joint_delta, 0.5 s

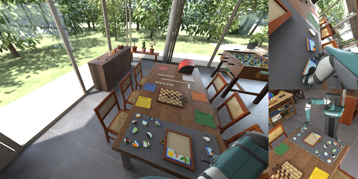R joints 55 70 107 -37 -20, 356 -417 788, -12 -18 -98, 77 -63 2, 44, tips 15 6 125, 15 87 125, 6 44 66. Torso joints 778. Base. Camera 26 183 1744, 79 9 -61, 11 -99 0

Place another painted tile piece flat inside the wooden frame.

R481526523381263485t500503500i500497500m500500498
